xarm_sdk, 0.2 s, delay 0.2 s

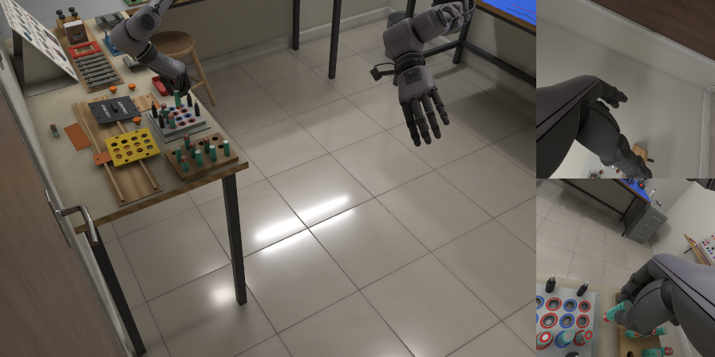R 277 -390 959, 0 0 -100, -38 93 0, 10, tips 14 34 124, 21 58 125, 5 60 125, -12 42 56, -28 40 51. L 480 332 1126, 34 53 -78, -92 2 -39, 96, tips 15 12 123, 26 -105 124, 5 -106 125, -16 -106 122, -40 -102 103. Base. Camera 1366 306 1778, -68 -25 -69, -33 94 -2
right.set_servo_cartesian([276.7, -389.6, 959.3, -180.0, 0.1, -157.7])
right.set_gripper_position(87)
right.move_thumb(14.4, 33.8, 124.0)
right.move_index(21.4, 57.8, 125.2)
right.move_middle(5.0, 59.6, 125.3)
right.move_ring(-11.7, 42.1, 56.1)
right.move_little(-27.6, 39.7, 51.2)
left.set_servo_cartesian([480.5, 332.2, 1126.2, -153.7, 29.5, -77.6])
left.set_gripper_position(850)
left.move_thumb(15.0, 12.0, 123.1)
left.move_index(25.9, -105.4, 124.4)
left.move_middle(5.0, -106.2, 125.3)
left.move_ring(-16.1, -106.3, 121.7)
left.move_little(-39.7, -102.0, 103.2)
base.move(0.0, 0.0, 0.0)

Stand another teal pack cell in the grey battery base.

right.set_servo_cartesian([231.6, -472.3, 955.0, -180.1, 0.1, -156.0])
right.set_gripper_position(0)
right.move_thumb(16.4, 47.8, 120.0)
right.move_index(20.4, 51.8, 123.2)
right.move_middle(5.0, 52.6, 122.3)
right.move_ring(-11.7, 43.1, 55.1)
right.move_little(-27.4, 39.8, 51.0)
left.set_servo_cartesian([480.5, 332.4, 1126.4, -153.6, 29.6, -77.5])
base.move(0.1, 0.1, 0.0)
